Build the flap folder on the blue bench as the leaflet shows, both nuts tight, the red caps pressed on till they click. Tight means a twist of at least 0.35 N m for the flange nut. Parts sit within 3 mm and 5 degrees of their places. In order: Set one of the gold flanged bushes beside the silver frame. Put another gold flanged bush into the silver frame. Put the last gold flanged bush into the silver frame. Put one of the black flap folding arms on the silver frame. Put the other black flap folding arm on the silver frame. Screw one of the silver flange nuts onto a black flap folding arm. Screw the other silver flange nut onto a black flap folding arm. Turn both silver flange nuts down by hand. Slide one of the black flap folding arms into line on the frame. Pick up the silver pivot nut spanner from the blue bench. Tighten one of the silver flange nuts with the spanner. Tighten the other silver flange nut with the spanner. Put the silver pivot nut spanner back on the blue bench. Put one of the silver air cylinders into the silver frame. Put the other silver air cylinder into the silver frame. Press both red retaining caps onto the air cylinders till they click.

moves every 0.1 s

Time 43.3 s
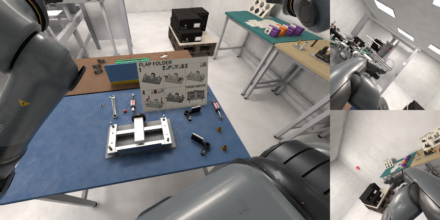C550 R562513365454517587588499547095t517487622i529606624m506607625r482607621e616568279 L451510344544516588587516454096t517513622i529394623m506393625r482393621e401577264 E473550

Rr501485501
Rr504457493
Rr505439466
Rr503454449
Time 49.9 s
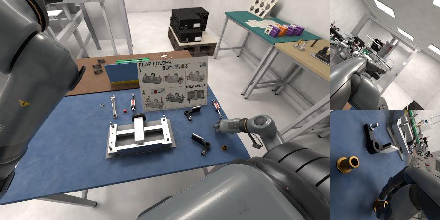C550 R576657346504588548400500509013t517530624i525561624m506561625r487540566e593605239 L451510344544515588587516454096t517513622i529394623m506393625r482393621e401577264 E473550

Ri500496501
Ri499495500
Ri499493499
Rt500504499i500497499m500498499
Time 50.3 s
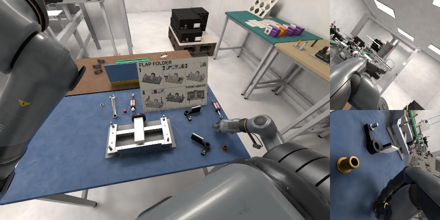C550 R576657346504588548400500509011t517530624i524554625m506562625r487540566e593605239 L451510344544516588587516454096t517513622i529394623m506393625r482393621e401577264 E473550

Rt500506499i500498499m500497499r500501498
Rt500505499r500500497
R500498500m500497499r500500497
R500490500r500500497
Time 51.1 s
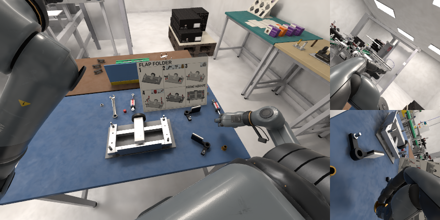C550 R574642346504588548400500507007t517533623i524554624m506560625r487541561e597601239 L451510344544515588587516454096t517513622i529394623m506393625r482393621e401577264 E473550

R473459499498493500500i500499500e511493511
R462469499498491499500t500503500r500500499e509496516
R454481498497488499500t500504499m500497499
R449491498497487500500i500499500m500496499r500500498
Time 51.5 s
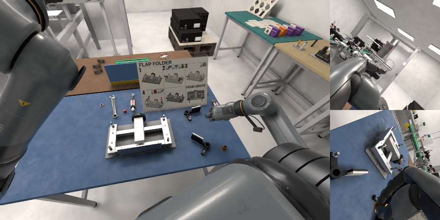C550 R556630345498589545400502492006t517533623i524553624m506560625r487541561e601599245 L451510344544515588587516454096t517513622i529394623m506393625r482393621e401577264 E473550

R448497498497486500500t500505499i500498500
R448500497497486500500m500495498r500501498
R447500497497486500500t500505499
R447500497498487500500i500499499m500494498e491509534
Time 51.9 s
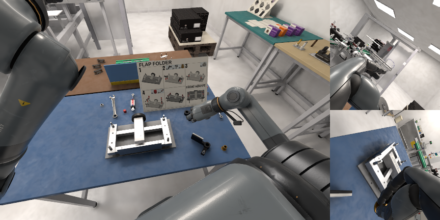C550 R533630344490591540404502472004t517534623i524551624m506560625r487542558e601601259 L451510344544516588587516454096t517513622i529394623m506393625r482393621e401577264 E473550

R447500497499487501500e486510535
R447500497499486501500e484510536
R448499496498486501500e482509537
R449499494499486501500e479509535
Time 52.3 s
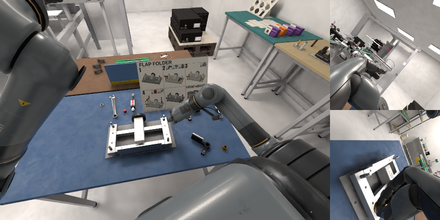C550 R510630342482592535412501453004t518534623i524550623m506559625r487542558e594605275 L451510344544516588587516454096t517513622i529394623m506393625r482393621e401577264 E473550

R449500492499486501500e476508532
R449499489500486501500e473508529
R449499486500486502500
R450500482500486502500
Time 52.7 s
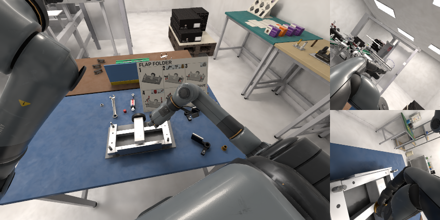C550 R488630336474592530424499435004t518534623i524550623m506559625r487542558e583608288 L451510344544516588587516454096t517513622i529394623m506393625r482393621e401577264 E473550

R451500480500487502500
R452499479501487502500
R452500479501486502500e465506516
R452500479501486502500e463506514
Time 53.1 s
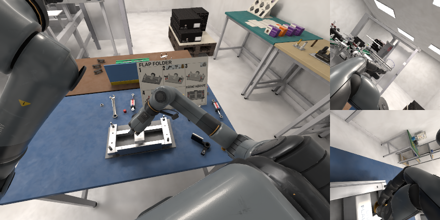C550 R466630327466591525439499421004t518534623i524550623m506559625r487542558e569611296 L451510344544516588587516454096t517513622i529394623m506393625r482393621e401577264 E473550

R452499479501487503500e463503513
R453500479502487503500e463501512
R454501479502487503500e462499510
R457503480502488503500e464498507
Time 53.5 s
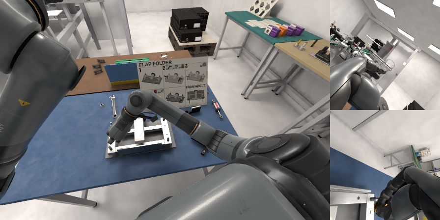C550 R446630318458589520456499410004t518534623i524550623m506559625r487542558e552611302 L451510344544516588587516454096t517513622i529394623m506393625r482393621e401577264 E473550

R462505483502489503500t499506499e468498504
R474509488501492502500
R486510493501496501500
R494506497
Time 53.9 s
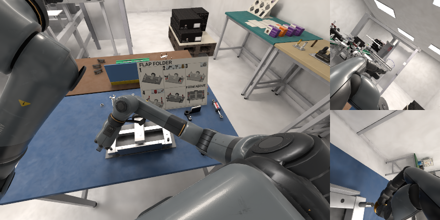C550 R436634313455588517465500406004t517534624i524550623m506559625r487542558e542611303 L451510344544515588587516454096t517513622i529394623m506393625r482393621e401577264 E473550

R499502499
hold
hold
R501500499502500499500
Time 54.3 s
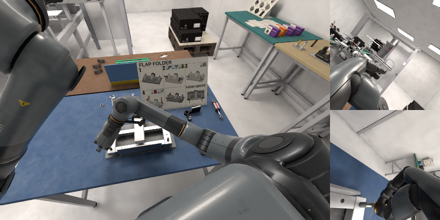C550 R435634313455587517465501406004t517534624i524550623m506559625r487542558e542611303 L451510344544515588587516454096t517513622i529394623m506393625r482393621e401577264 E473550

R501501499503500499500
R501502498504500498500
R502502498505500498500
R502501498505500498500
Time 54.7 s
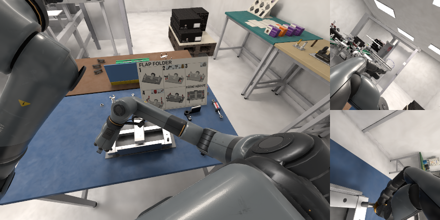C550 R436635312457587523465508407004t517534624i524550623m506559625r487542558e542610303 L451510344544515588587516454096t517513622i529394623m506393625r482393621e401577264 E473550

R502502498505500498500
R501504498504500498500
R501505498503500498500
R501509499
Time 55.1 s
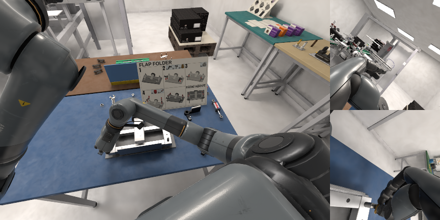C550 R437637312459587528466514407000t517537623i524550623m506555624r487542558e543610304 L451510344544515588587516454096t517513622i529394623m506393625r482393621e401577264 E473550

R500512499t501505498i500499500
R500514500i500498500m500499500
R500516500t500499501i500501501m500501501r500498508
R500518500t500497501i500501501m500498501
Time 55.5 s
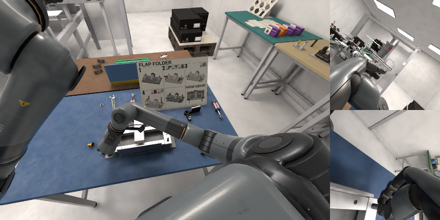C550 R437643312460587528466514407000t517536623i524551624m506555624r487540563e543611303 L451510344544516588587516454096t517513622i529394623m506393625r482393621e401577264 E473550

R499516500t500501500i500501500m500501500
R499509500t500504499i500499499m500499499r500501500
Rt500506498r500500497
Rt500506498i500498500m500497499r500500497
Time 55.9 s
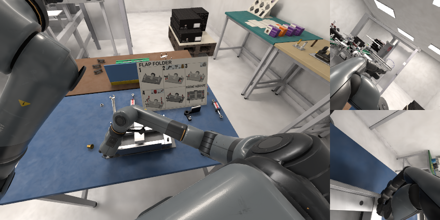C550 R437646312459587528466514407001t518536623i524551624m506556624r487541564e544612302 L451510344544516588587516454096t517513622i529394623m506393625r482393621e401577264 E473550

Rt499506498m500496499r500500497
Rr500500497
Rr500500497
Rr500500497
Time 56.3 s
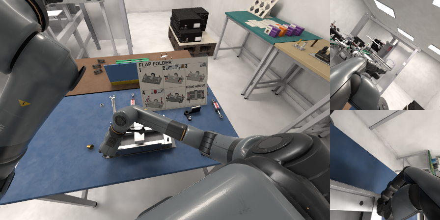C550 R437646312459587528466514407000t518536623i524550624m506556624r487541560e544612302 L451510344544516588587516454096t517513622i529394623m506393625r482393621e401577264 E473550

Lm500501500
Lm500515500r501508501
Rr500501499 Lm500547486r503537497
Li500501500m500554466r505562472
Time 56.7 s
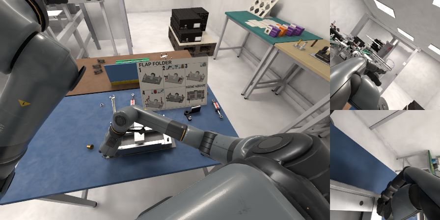C550 R437646312459587528466514407000t518536623i524550624m506556624r487541558e544612302 L451510344544516588587516454085t517513622i529394624m506429617r484421620e401577264 E473550

Lm500540455r504553453
Lm500517466r501525453
Lm500505484
Lm500501495
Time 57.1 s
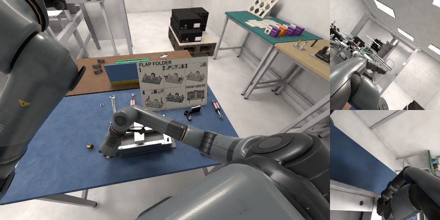C550 R437646312459587528466514407000t518536623i524550624m506556624r487542558e544612302 L451510344544516588587516454071t517513622i529395624m506456576r487460570e401577264 E473550

Lr500500497
Rt499503499m500498499 Lt500495502i499510502
Rt500499500m500499500 Lt500489502i498516502
Ri500501500m500501500 Li499515501
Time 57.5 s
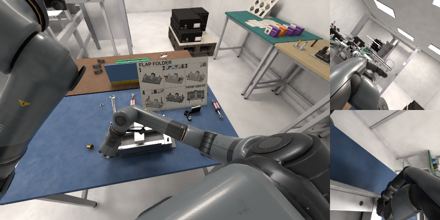C550 R437646312459587528466514407001t518535623i524549624m506556624r487542558e544612302 L451510344544516588587516454061t517508623i528405625m506456575r487460567e401577264 E473550

Rt500499500i500502500m500502500 Lt500490500i499510499
Rt500498500i500503500m500503500 Lt500490500i499510500
Rt499497500i500504500m500503500 Lt500490500i499512500
Rt499491500i501514501m500508500r500499503 Lt500489500i499512500
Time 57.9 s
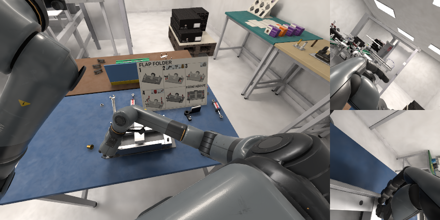C550 R437646312459587528466514407007t518532623i524553624m506559624r487541558e544612302 L451510344544516588587516454037t517493624i526422625m506456575r487460567e401577264 E473550

R500500499t499485500i502518501m500512500r500499505 Lt500490500i500505500
Rt499490500i502517501r500499506 Lt500491500i500505500
Rt500497500r500500505 Lt500492500
Ri500503500m500502500 Lt500499500i499506499
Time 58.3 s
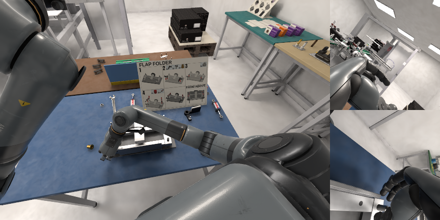C550 R437647312459587528466514407033t517521623i526572625m506570625r487540565e544612302 L451510344544515588587516454023t517482624i526429625m506456575r487460567e401577264 E473550

Rr500500502 Lt501480496i498522493m500500497r500499498
Ri500499500 Lt500497500i500499500m500500499r500499500
Lm500500501r500500501
hold
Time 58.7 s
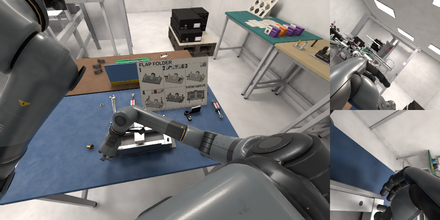C550 R437647312459587528466514407032t517522623i526571625m506571625r487540566e544612302 L451510344544515588587516454017t517477624i526431625m506456575r487460567e401577264 E473550

Lm500500501
R500495500
R500485500
R501473501
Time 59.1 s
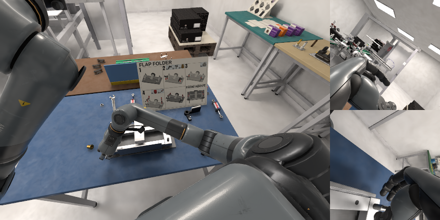C550 R437642312459587528466514407032t517522623i526571625m506571625r487540566e544611302 L451510344544515588587516454020t517479624i526429625m506456575r487460567e401577264 E473550

R503462502e497494509
R515465508498501497500e503494509 L498504499499501500500
R533479516495503494500 L494512498498503501500
R544491523493504492500 L490523496497506502500
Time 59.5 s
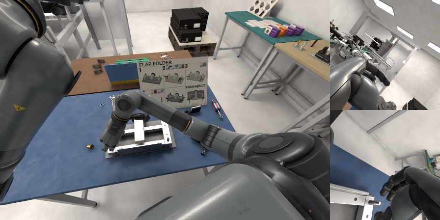C550 R447630316465590525464512408032t517522623i526571625m506571625r487540566e547609306 L450514343547518587585516451020t517479624i526429625m506456575r487460567e400579262 E473550

R548497525492504491500 L486533495496509503500
R549499525492504491500 L481541493494511503500e483526454
R549499523493505491500 L478545492493513503500e483523448
R550500520494506492500 L478546491494513504500e486520447
